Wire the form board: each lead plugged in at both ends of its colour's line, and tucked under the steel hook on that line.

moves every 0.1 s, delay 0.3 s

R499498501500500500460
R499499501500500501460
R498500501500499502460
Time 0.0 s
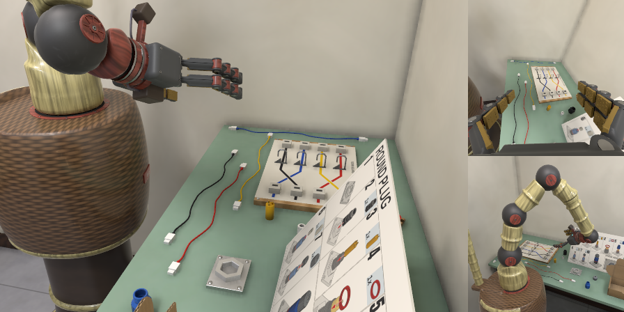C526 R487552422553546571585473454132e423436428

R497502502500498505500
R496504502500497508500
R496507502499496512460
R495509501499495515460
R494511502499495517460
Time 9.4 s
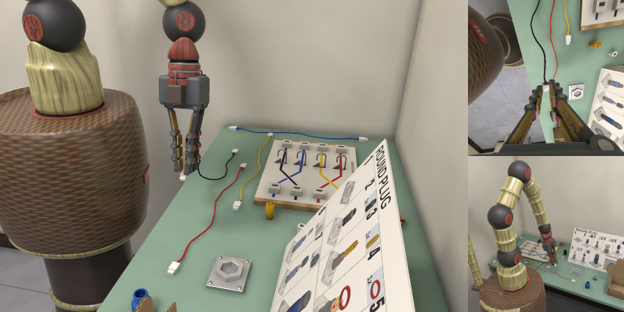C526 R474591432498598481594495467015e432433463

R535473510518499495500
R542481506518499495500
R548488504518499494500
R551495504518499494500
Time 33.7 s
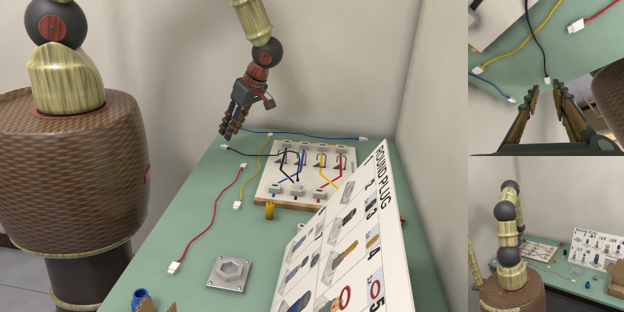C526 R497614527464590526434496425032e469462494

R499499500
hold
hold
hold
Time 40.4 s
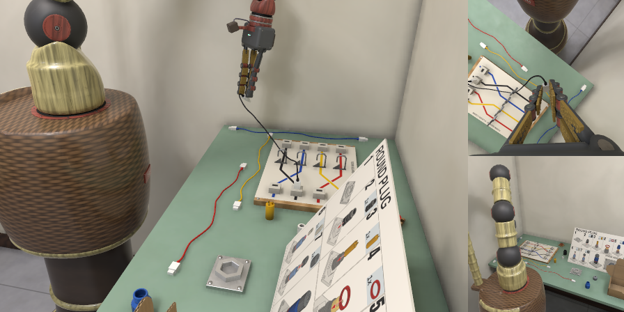C526 R510581524482598495459497591015e453440499

R511491496499519507500
R512491497499518507500
R512493497499518507500
R511496497500519506500
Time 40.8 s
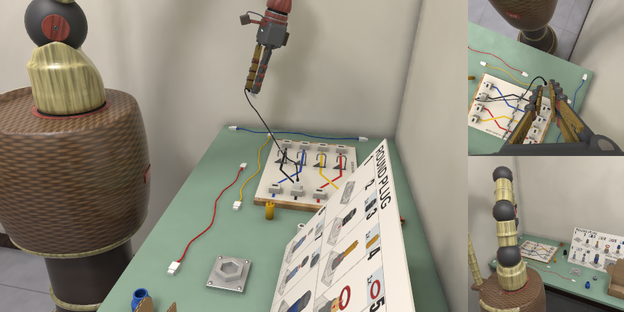C526 R515578523472596498485498599015e459442498

R510499497501519506500
R510501497501519506500
R510504497502519507500
R511506498502519507500
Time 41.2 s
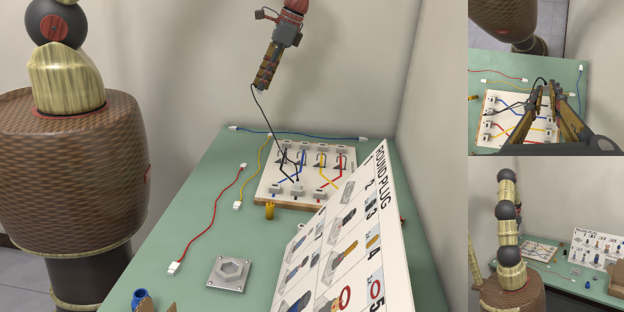C526 R521576522463592507515499599015e468447494

R511507498503519506500
R510508498503518506500
R509508497503519505500
R510508497504519505500
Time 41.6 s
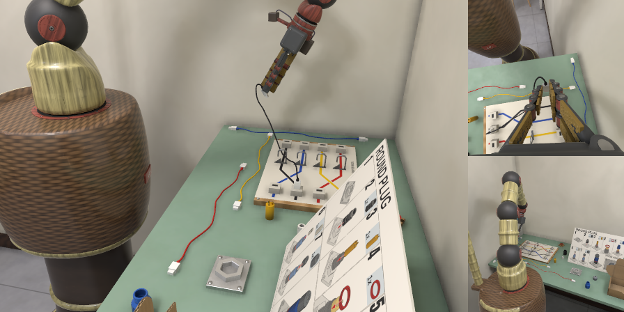C526 R525577521457589518538499593015e473451492

R510508497504519505500
R511509498505519505500
R511509498505519504500
R509509498505519504500
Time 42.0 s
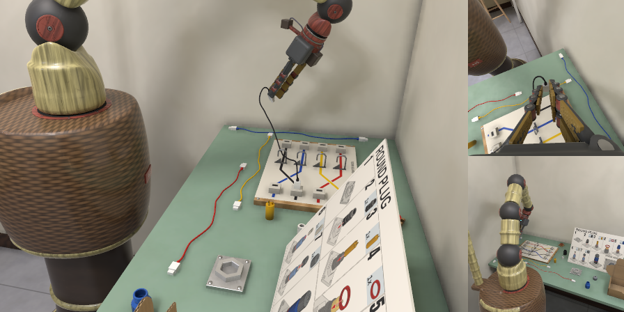C526 R530581521457584533561500579015e479456487

R507508498505519504500
R505509498506519503500
R504510499506519503500
R502510499506519502500
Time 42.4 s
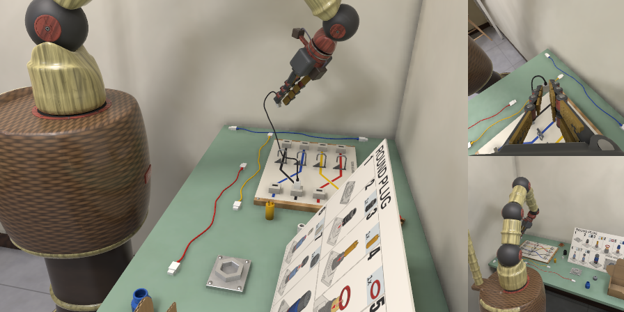C526 R535586520462578550580500560015e483460481

R501510500506519502500
R500511499507519501500
R501511499507519501500
R501511499507519501500
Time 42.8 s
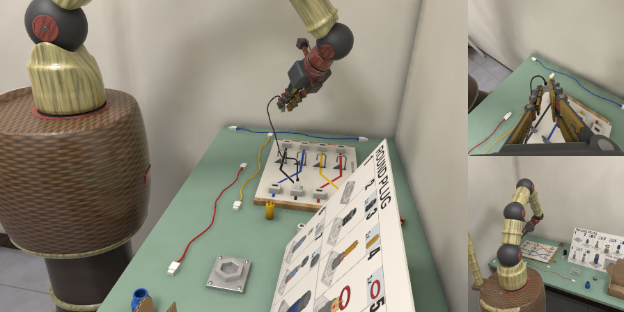C526 R537591520476571566594500534015e484463474

R501511500507518501500
R500511499507518500500
R500511499506518499500
R500513499506517499500
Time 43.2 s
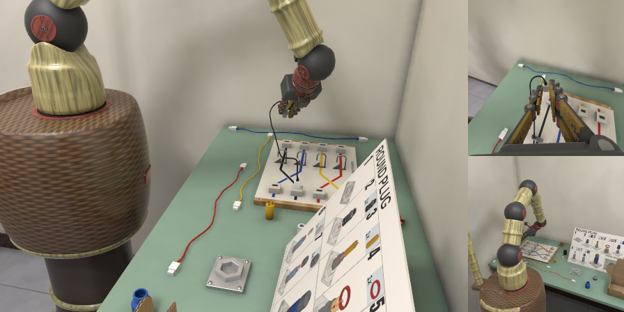C526 R538595520492565576599500511015e483465471

R500514500505515500500
R500516499504512500500
R500515499503509499500
R499514499502506499500
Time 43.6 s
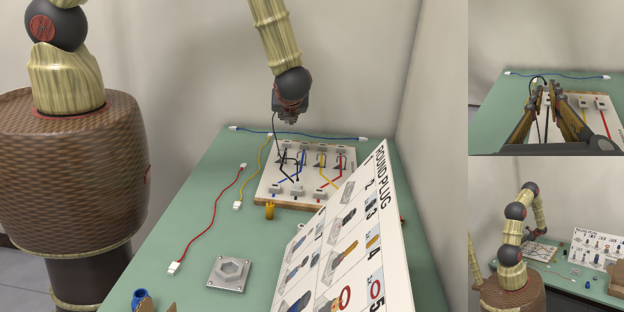C526 R539601520511557581599500486015e483468468

R499511499501503500500
R499507500
R499504500
R499501500e508505499
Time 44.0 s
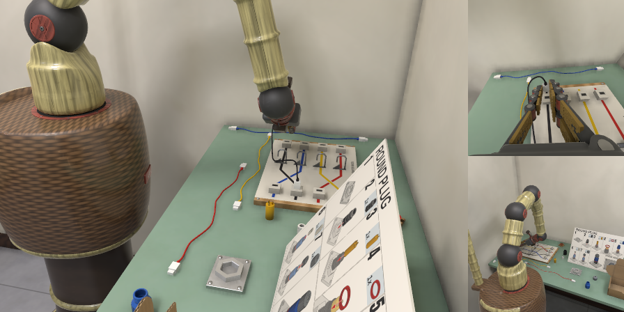C526 R539608520523553581596501472015e485473467

Re506503499
hold
hold
hold
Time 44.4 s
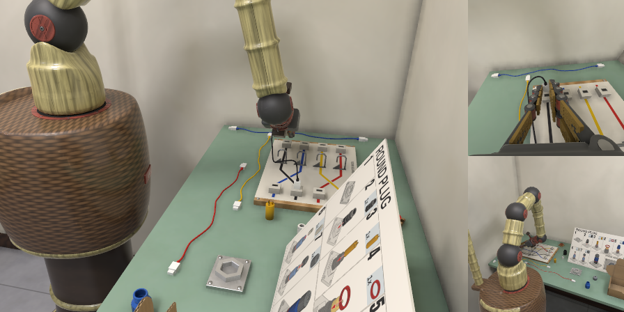C526 R539611520523553581596501472015e487476467

hold
hold
R498503497
R498507495501501499500
R498509496
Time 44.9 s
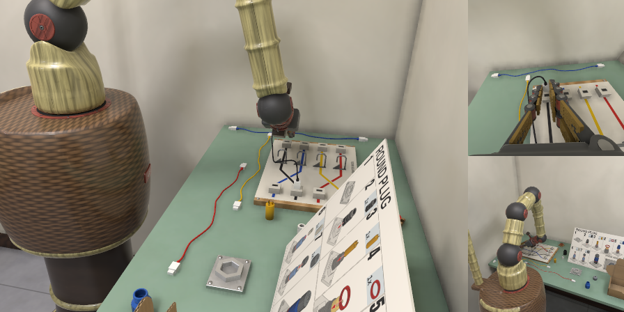C526 R539611520523553581596501472015e487475467

R499507498
R500504500
R500502501
R499501502
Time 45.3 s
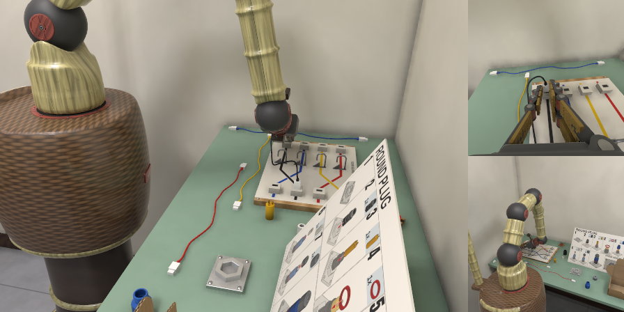C526 R539614519524552582596501471015e488478466

R499501501
R499501501
hold
R499501501
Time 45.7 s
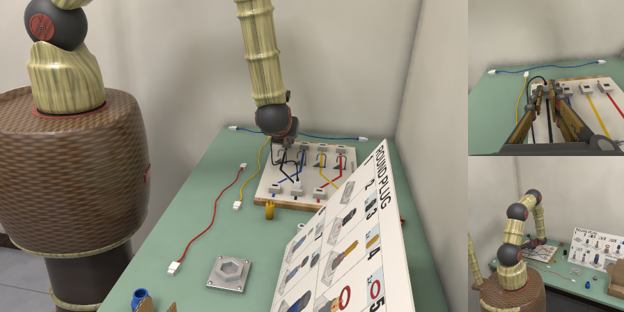C526 R539616520524553582596501471015e489480466

hold
R499501501
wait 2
R500501501
R501501501
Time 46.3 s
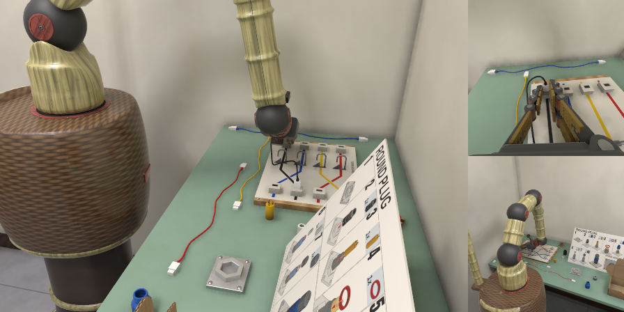C526 R539616520525552582596501471015e489481466

R501501501500501502500
R501501501500502504500
R500501501500503504500
R499500501
R497500501
R496500501499500499500
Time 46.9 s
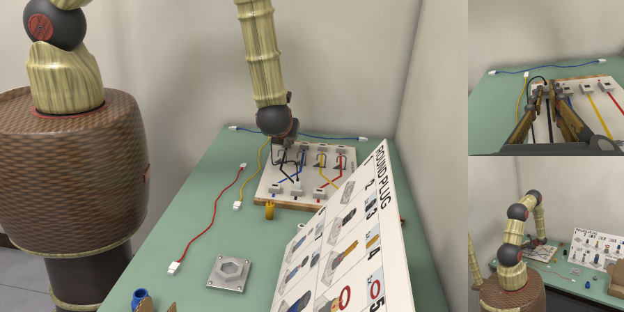C526 R539616520524552582595504470015e490481466

R496501502499497496500
R496501502498495494500
R497501501498495495500
R498502501
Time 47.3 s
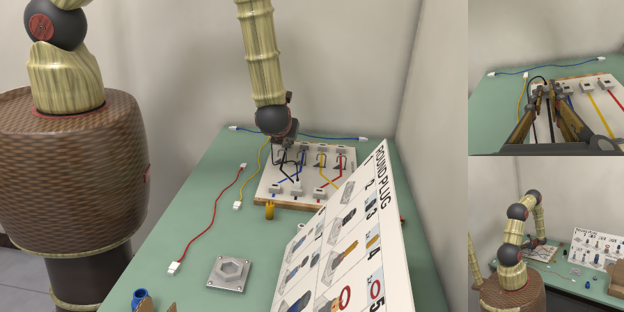C526 R539616520525552581595504468015e489480467

R500503501500500501500
R500503501500502504500
R500503501
hold
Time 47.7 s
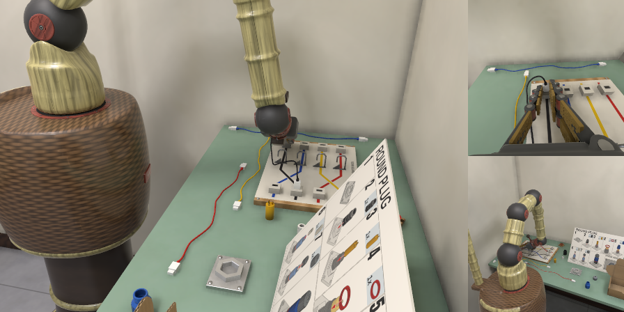C526 R539616520524552582596497473015e489481467

hold
R499503501496501501500
R499504501492500502500
R499505500487500503500
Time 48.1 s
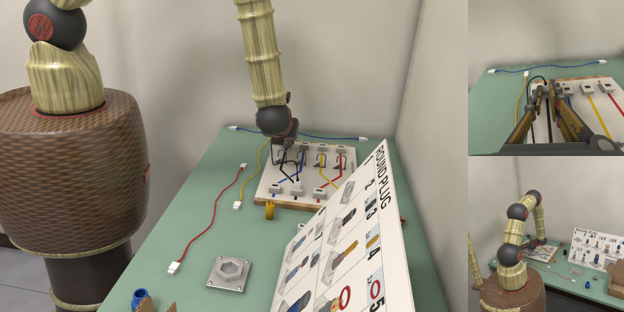C526 R539616520524552582596501471015e490481467

R499507500485500503500
R498508500485501503500
R498509500486501504500
R498510500489500503500
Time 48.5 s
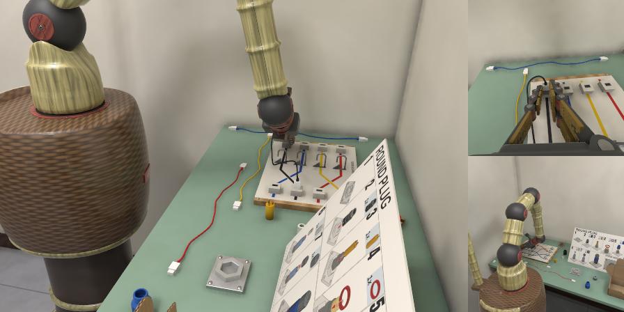C526 R539616520522561576596500472015e488477469

R498511501494500502500
R498513502500501501500
R498514502503501500500
hold
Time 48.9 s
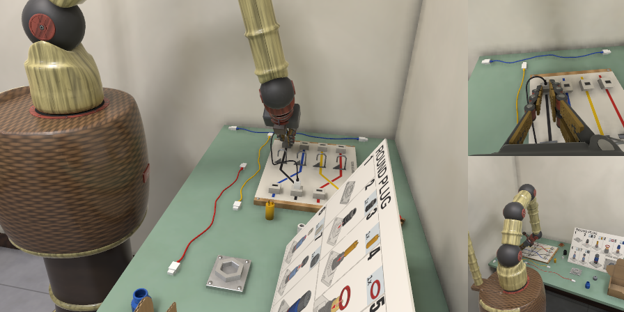C526 R539617520521571567596499472015e486471474

hold
hold
R499506501499500500517
R499501499500500500500
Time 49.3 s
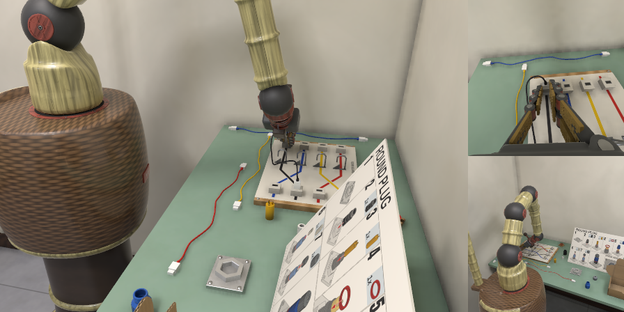C526 R539617520522567571596499471015e487474473

R499499499500500500500
hold
hold
hold
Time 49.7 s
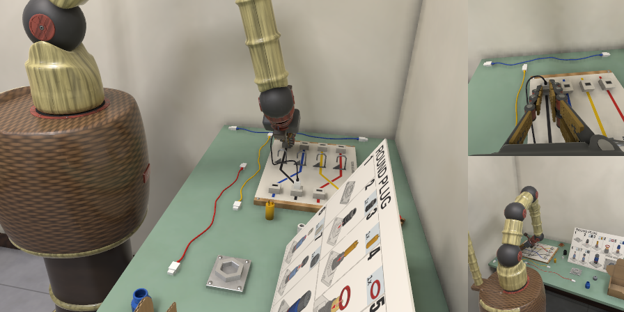C526 R539617520521566572596499472015e487475472

hold
hold
hold
hold
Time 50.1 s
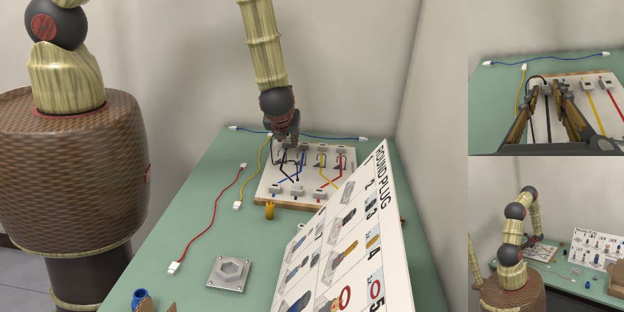C526 R539618520522566572596499472032e487474472

R498496498500500500510
R498492496
R497486492499500500500
R497481488497500500500
R498474481496500501500
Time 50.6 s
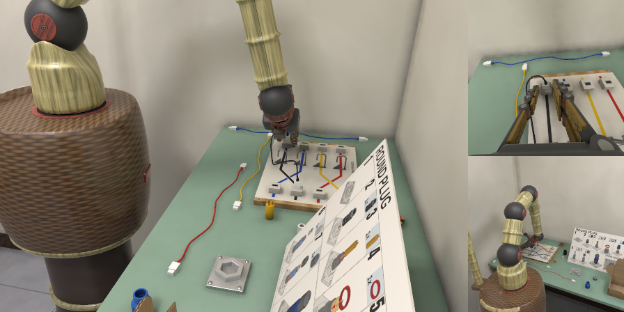C526 R539616519522567571596499472032e486473472

R498470475494499502500
R500468469493499502500
R501469464492498503500
R502473459492498503500
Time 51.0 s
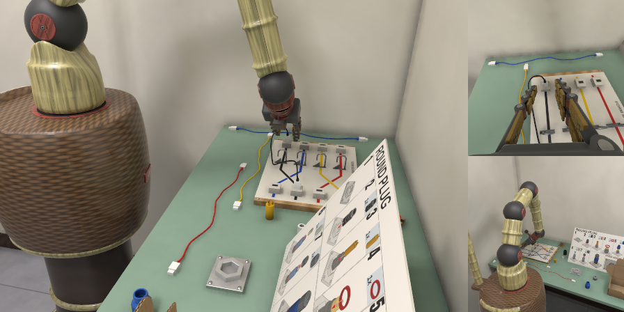C526 R538609514521570568596499471042e482466470

R504478456491498503500
R504485455491499503500
R504489454491499503500
R504493454491499503500
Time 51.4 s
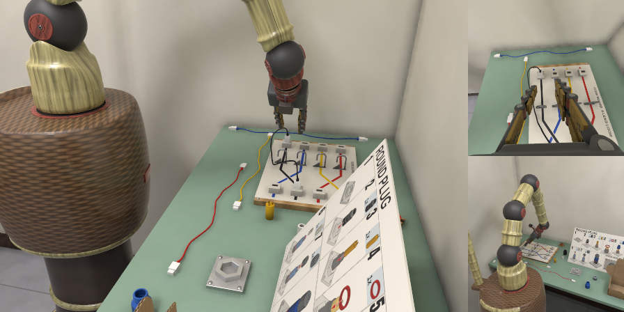C526 R539597499518577561596499474042e474455466

R504494455491498502500
R503496461493499502500
R502497469494499502500
R502498479495499501500
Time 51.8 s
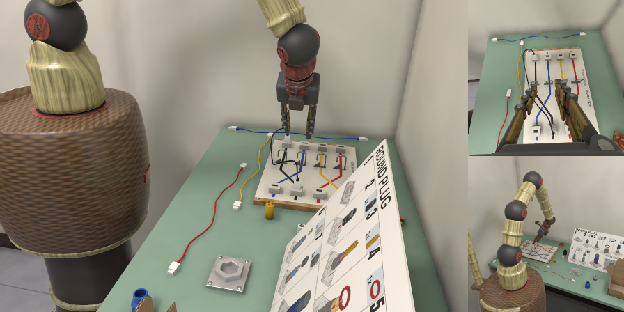C526 R541594481514585551597499475042e471450460

R501497487
R499498494498500501500
hold
hold
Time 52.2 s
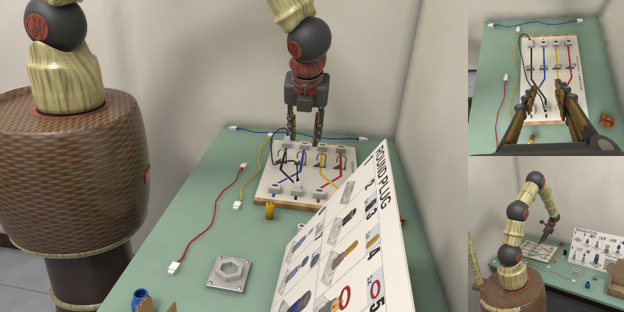C526 R542593469511589545597499477042e471450456

hold
hold
hold
hold
R499499501
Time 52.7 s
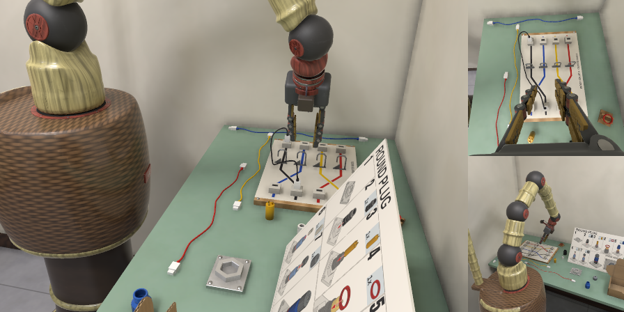C526 R542593468511589544597500476042e470450456

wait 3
R497500505499499500482
R495502511498498500500
R492506522495497501500
R489509531493496501500
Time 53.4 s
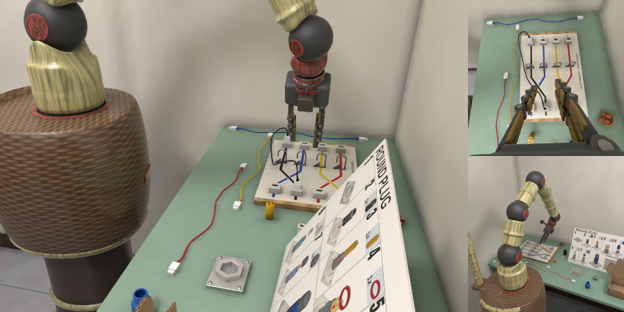C526 R542593469510589543597500477042e471450456

R486513539490495501500
R485514544489494502500
R484515546489493502500
R484515546489493501500
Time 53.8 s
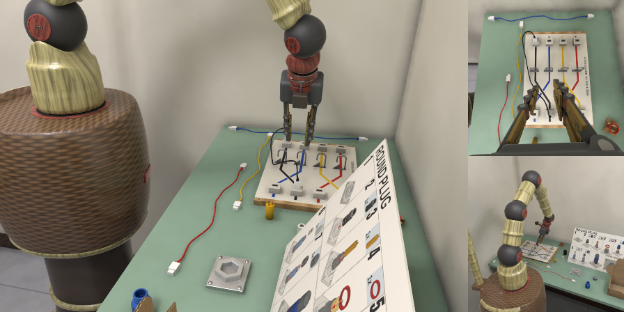C526 R539596478508592537598500481030e471449462

R484517544489493501500
R485517541489493501500
R487520536490494500500
R490522531490494500500
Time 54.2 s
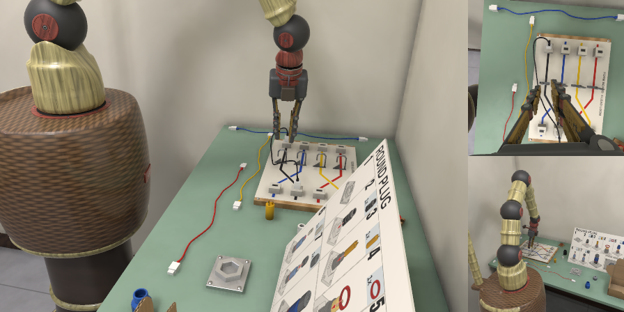C526 R533603497503598522600499491024e472449477

R491525522492495500500
R495524515494496500500
R496521507
R498517503
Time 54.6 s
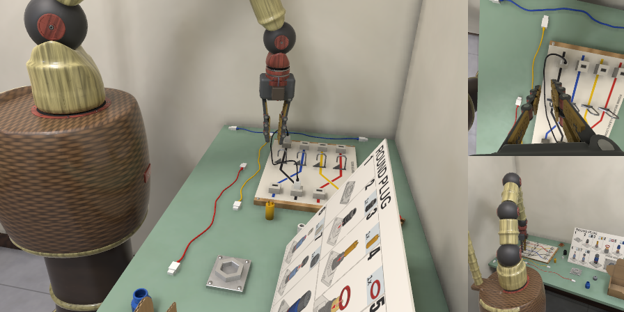C526 R528613512500600507600500500024e475453493

R498511500
R498506499
R499502499
R498502499500500500500
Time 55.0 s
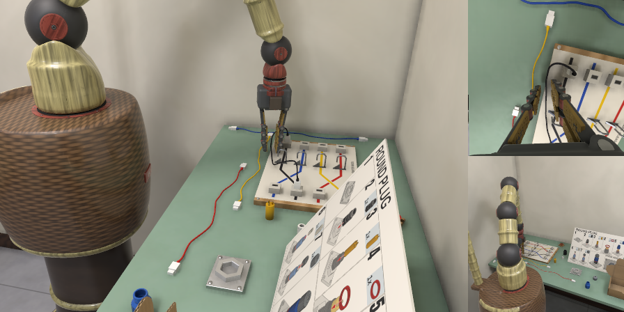C526 R527622515500600503600500502024e479459499

hold
hold
R498499499500500501476
R498496499
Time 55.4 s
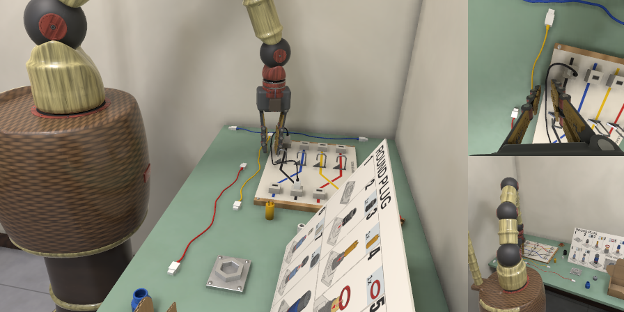C526 R527622515501600502600499502024e480460500

R498496499501500500500
hold
hold
hold
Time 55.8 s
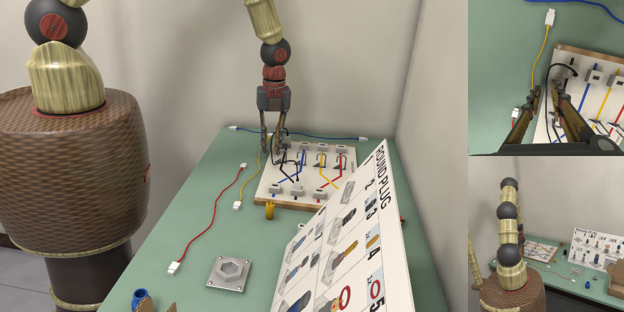C526 R527622515500600502600500502022e480460500

hold
hold
hold
hold
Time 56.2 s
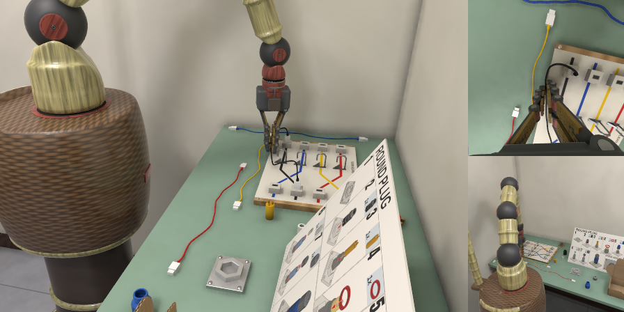C526 R527622515501600503600499502003e479460499

R500498498
hold
hold
hold
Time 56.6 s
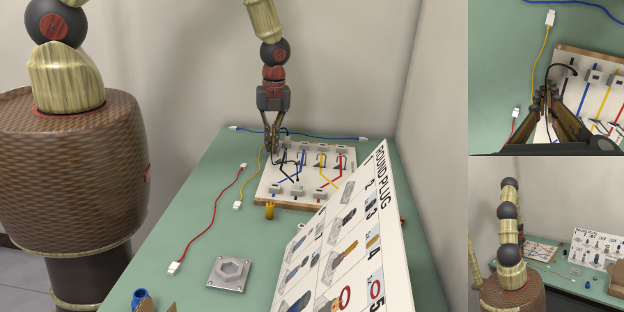C526 R527622515501600503600499502002e479460499

R499498497500502500500
R500497494499505500500
R501497488499509500500
R501497484499512501500
R501498483499513501500
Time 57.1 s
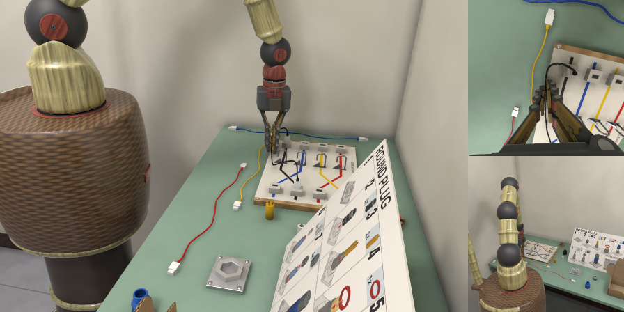C526 R527622514501600503600499500002e479460499

R502500484499512500500
R504502488499508500500
R506503491
R510501494499499500500
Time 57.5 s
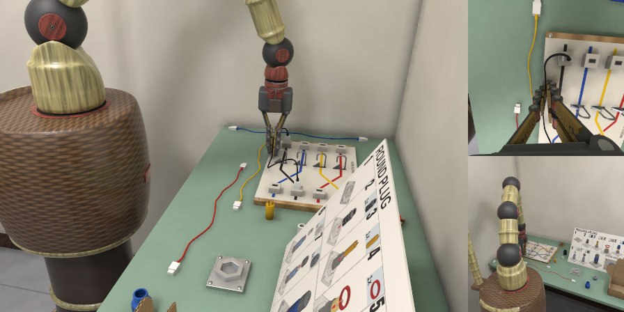C526 R528621509500600501599500486002e480459496

R512500496500496500500
R514498498500495500500
R515498500500496500500
R515498505500499499500
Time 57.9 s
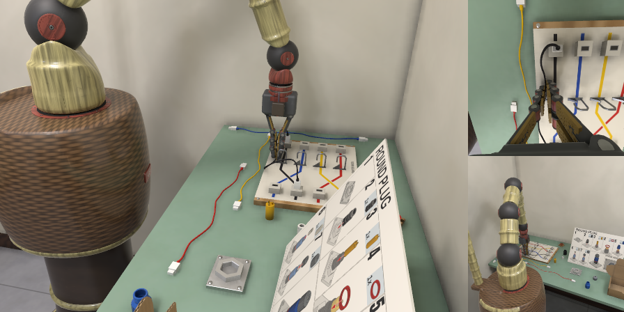C526 R531623505500600500598501480002e482461494

R514499510500502499500
R514499513500504500500
R514498513500505500500
R514498510500506500500
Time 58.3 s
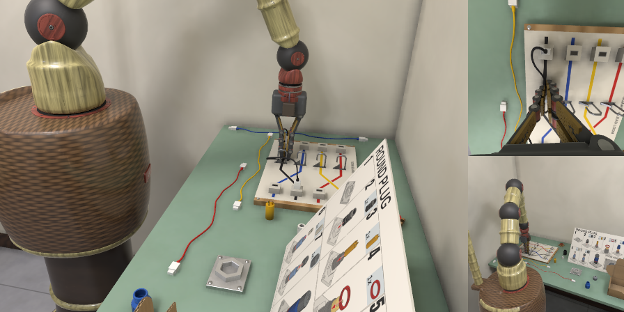C526 R538623506500600500599501484002e485464495

R514498505501506499500
R514498498501506499500
R514498493500506499500
R511498493500505500500
